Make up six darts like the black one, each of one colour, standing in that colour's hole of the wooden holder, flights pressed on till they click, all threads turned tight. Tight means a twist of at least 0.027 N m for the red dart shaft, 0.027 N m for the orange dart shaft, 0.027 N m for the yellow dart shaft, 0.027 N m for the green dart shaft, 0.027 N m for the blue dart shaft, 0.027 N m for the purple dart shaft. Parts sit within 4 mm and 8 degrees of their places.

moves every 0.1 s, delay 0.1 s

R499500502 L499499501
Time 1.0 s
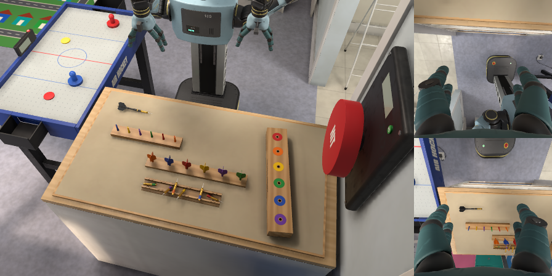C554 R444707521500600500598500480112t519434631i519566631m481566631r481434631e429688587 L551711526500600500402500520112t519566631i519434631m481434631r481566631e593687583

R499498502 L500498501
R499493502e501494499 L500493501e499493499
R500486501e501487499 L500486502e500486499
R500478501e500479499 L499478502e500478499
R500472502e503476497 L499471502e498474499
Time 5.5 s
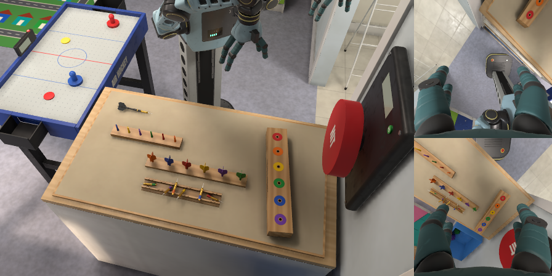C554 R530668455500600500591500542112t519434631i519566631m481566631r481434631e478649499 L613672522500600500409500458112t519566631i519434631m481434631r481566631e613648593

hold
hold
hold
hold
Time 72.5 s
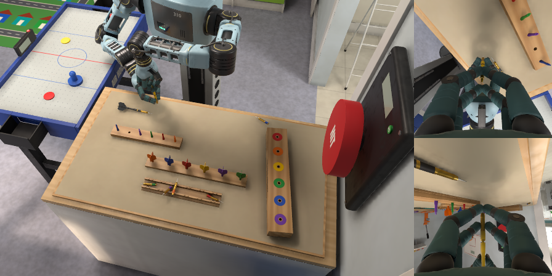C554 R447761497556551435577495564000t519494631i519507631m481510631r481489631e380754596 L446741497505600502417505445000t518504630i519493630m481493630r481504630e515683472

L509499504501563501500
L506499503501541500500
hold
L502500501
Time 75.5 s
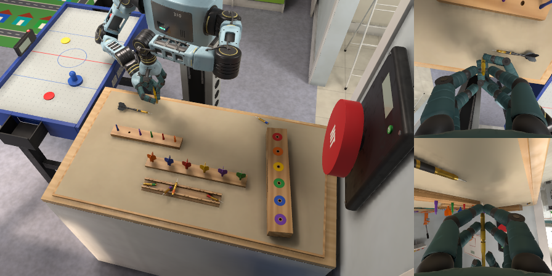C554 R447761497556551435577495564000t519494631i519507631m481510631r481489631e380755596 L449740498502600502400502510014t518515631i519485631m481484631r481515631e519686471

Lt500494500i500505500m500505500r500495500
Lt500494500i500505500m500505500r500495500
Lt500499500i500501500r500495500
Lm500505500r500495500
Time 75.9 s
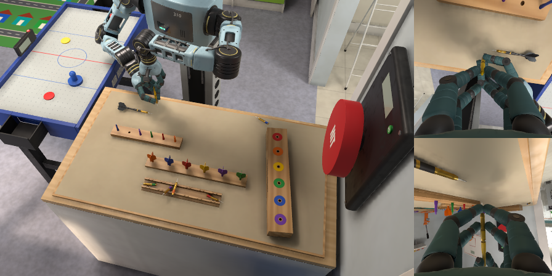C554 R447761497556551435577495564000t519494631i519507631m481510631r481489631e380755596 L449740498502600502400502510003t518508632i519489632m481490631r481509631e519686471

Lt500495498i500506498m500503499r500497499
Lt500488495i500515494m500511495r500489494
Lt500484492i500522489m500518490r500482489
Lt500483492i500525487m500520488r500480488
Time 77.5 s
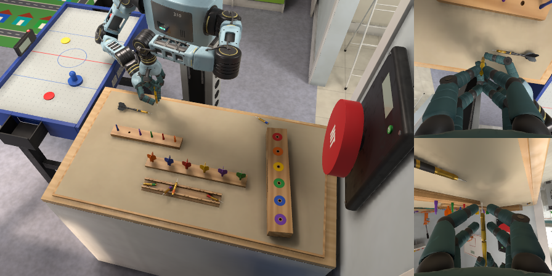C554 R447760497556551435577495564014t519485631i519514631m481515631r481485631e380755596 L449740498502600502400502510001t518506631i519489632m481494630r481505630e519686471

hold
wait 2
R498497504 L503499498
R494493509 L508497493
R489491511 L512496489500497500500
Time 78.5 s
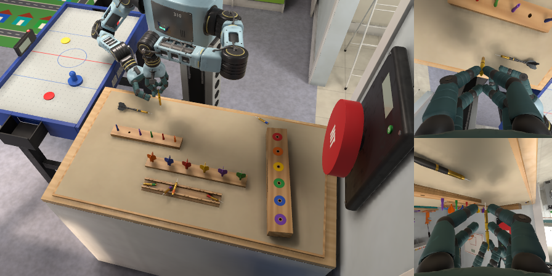C554 R441757500556551435577495563015t519484631i519516631m481516631r481484631e376751600 L453739493502600502400502496001t518506631i519489632m481494630r481505630e525686470

R455486506 L525498476499442498500t500491496i500516492m500510495r500490495e530495504
R458487505500500500500 L528499474499437498500t500490495i500518491m500512494r500488494e532498505
R466490503 L529498472499434498500t500488495i500520490m500515493r500486493e533500506
R478493502 L531499470499433498500t500487493i500522488m500516491r500484491e533500508
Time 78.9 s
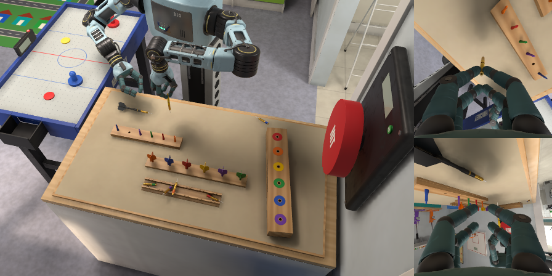C554 R426753502557552436577495564015t519484631i519516631m481516631r481484631e367741606 L462739485502600503425503434000t518506631i519490632m481494630r481505630e535685472

R489496501 L532498469499432498500t500485493i500524487m500518490r500482490e532502509
L535499468499433498500t500485492i500525486m500519489r500481489e533502511
L537499468499433498500e532504512
L539499468499433497500e531504513
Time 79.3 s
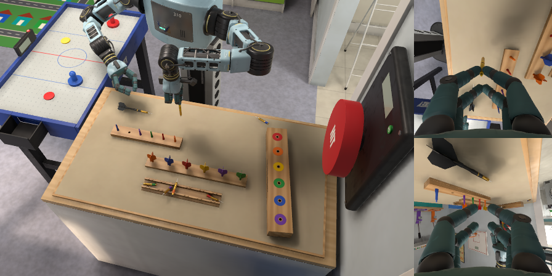C554 R422751502557552436577495564015t519484631i519516631m481516631r481484631e365737608 L472738473501600503495503400000t518506631i519490631m481494630r481505630e547686475

L541499469499433497500e530506514
L542498470499433497500e531506516
L544498471498433497500e530507517
L545498473499433497500e527508517
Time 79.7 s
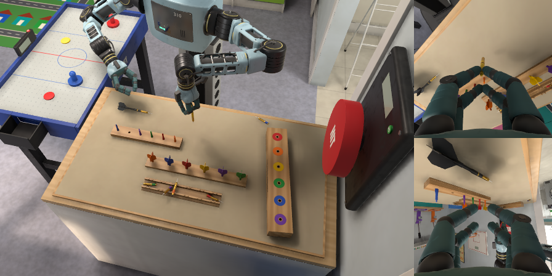C554 R422751502557552436577495564015t519484631i519516631m481516631r481484631e365737608 L486738462501600504568502427000t518506631i519490631m481494630r481505630e558688480

L547498474499433497500e526508518
L547498476499433497500
L547499478499433497500
L547498481499433497500
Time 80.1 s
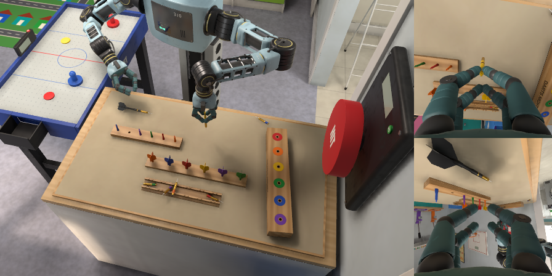C554 R422751502557552436577495564015t519484631i519516631m481516631r481484631e365738608 L502738453501600504600499497000t518506631i519490631m481494630r481505630e568691486

L547498483499433497500
L546498485499433497500
L544498486499433497500
L542498488499433497500
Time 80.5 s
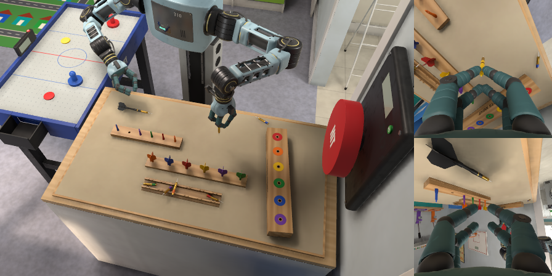C554 R422751502556552436577495563015t519484631i519516631m481516631r481484631e365738608 L518737446501600504572497570000t518506631i519490631m481494630r481505630e575694492

L540498489499433497500
L539498490499433497500
L536497490499433497500
L534498489500432497500
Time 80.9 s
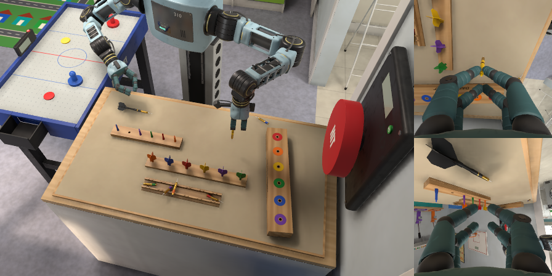C554 R422751502556552436577495563015t519484631i519516631m481516631r481484631e365738608 L532737442501600504500496600000t518506631i519490631m481494630r481505630e579697497

L532498489500432497500
L530498488500433497500
L528497486499433497500
L527498485499433496500
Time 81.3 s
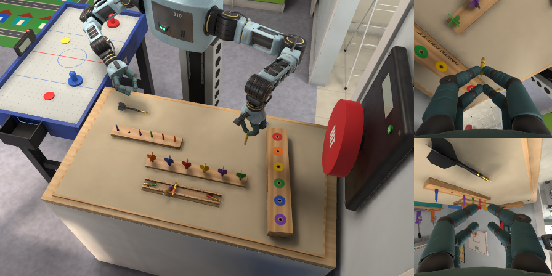C554 R422751502556552436577495563015t519484631i519516631m481516631r481484631e365738608 L543736437500600505428497569000t518506631i519490631m481494630r481505630e581698499

L527498483499433496500
L526498481500433496500
L525498479500433497500
L520498482499445497500
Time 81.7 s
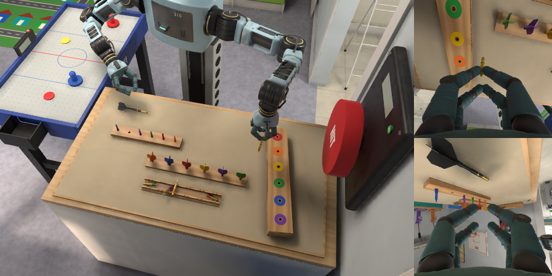C554 R422751502556552436577495563015t519484631i519516631m481516631r481484631e365738608 L552736431500600505400500497000t518506631i519490631m481494630r481505630e580698498

L512499489499466498500
L505498496
hold
Lt500490496i500519491m500513494r500487494
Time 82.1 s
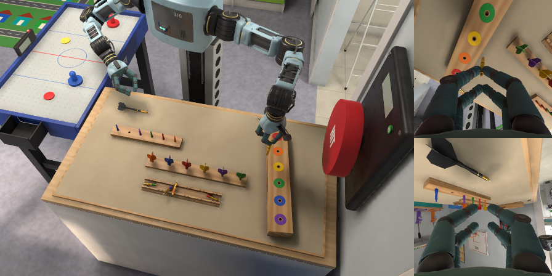C554 R422751502556552436577495563015t519484631i519516631m481516631r481484631e365738608 L557736427500600505409502458000t518506631i519490631m481494630r481505630e578697496

Lt500494498i500513494m500507497r500493497
Li500514494
Lt500493497
R499500501 L499499502r500492496
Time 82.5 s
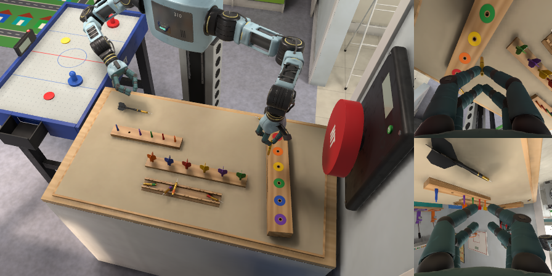C554 R422751502556552436577495563015t519484631i519516631m481516631r481484631e365738608 L557736427500600505409502458001t518507632i519490631m481494630r481505630e578697496

R498500502
hold
L499499502
hold
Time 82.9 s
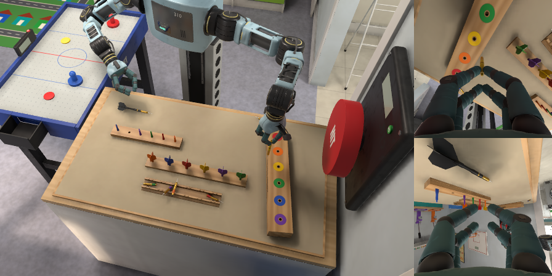C554 R422751502556552436577495563015t519484631i519516631m481516631r481484631e365737609 L556736427500600505409502458001t518507632i519490631m481494630r481505630e578697496

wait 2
L509498492500478499500
L518498483500456498500
L523500477500445497500
L522503478500449497500t500491496i500516493m500510495r500490495
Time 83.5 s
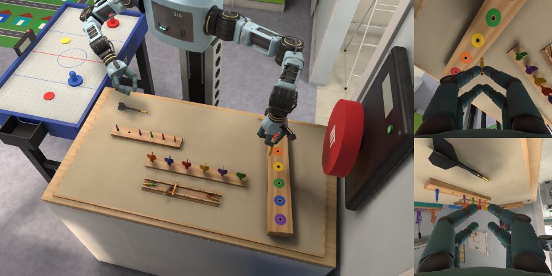C554 R422751503556552436577495563015t519484631i519516631m481516631r481484631e365737609 L559736424500600505420503440001t518507632i519490631m481494630r481505630e577697495

L516504484500463498500t500489495i500518492m500512494r500487494
L510504491499477498500t500488494i500520490m500514493r500485493
L505502496499489499500t500486493i500522488m500516491r500483491
Lt500491496i500515493m500510495r500490495
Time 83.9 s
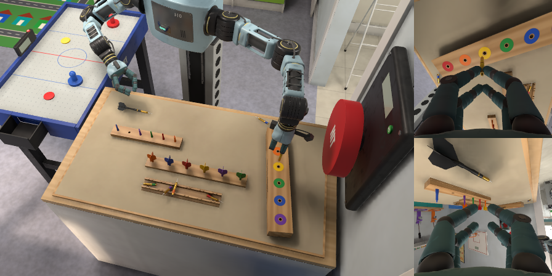C554 R422752502556552436577495563015t519484631i519516631m481516631r481484631e365737609 L565737418500600505457505410000t518507632i519490631m481494630r481505630e573696490

Lt500493497i500513494m500508497r500493496
hold
hold
L499501501499500500500
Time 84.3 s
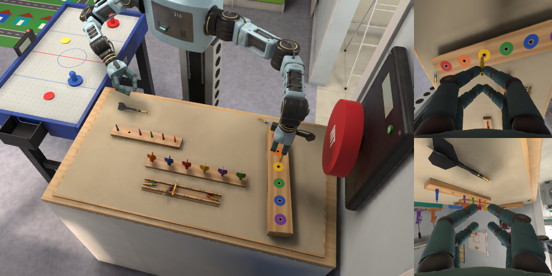C554 R422752502556552436577495563015t519484631i519516631m481516631r481484631e365737609 L566737417500600505461504408000t518507632i519490631m481494630r481505630e573696490

L499503501498500500500
L500506501497500500500
L500509501497500501500
L500511501497500501500
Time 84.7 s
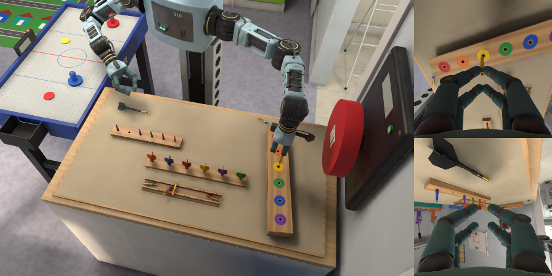C554 R422752502556552436577495563015t519484631i519516631m481516631r481484631e365737609 L566739417500600503461502408000t518507632i519490631m481494630r481506630e574696491

L500512501
L500511501
L500508501
hold
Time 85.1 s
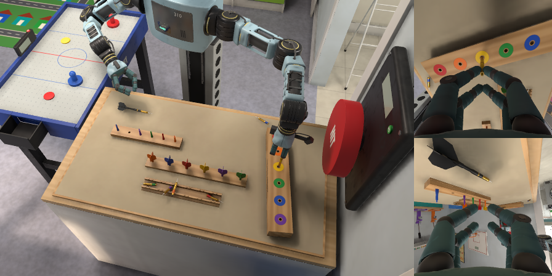C554 R422752502556552436577495563015t519484631i519516631m481516631r481484631e365737609 L566743417499600501461500408000t518507632i519490631m481494630r481506630e575697492

L499501502
hold
hold
hold
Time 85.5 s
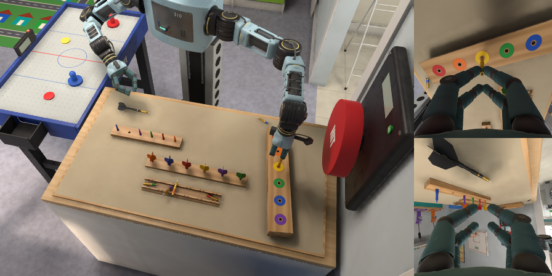C554 R422752502556552436577495563015t519484631i519516631m481516631r481484631e365737609 L566744417499600501461500408000t518507632i519490631m481494630r481506630e575698492

L500499501
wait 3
L499499502499500500500
hold
L499500503
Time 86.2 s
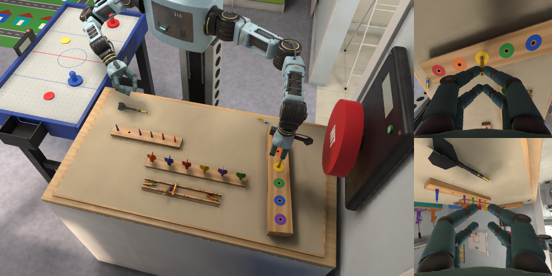C554 R422752502556552436577495563015t519484631i519516631m481516631r481484631e365737609 L566744417499600500461500408000t518507632i519490631m481494630r481506630e575698493

L499502503499500500500
L499506502
L500510501
L500512501
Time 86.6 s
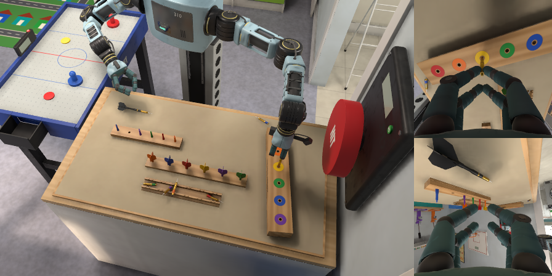C554 R422752502556552436577495563015t519484631i519516631m481516631r481484631e365737609 L565746417499600499461499408000t518507632i519490631m481494630r481506630e576698493

L500513502
L500510502
L499507501
L499503501
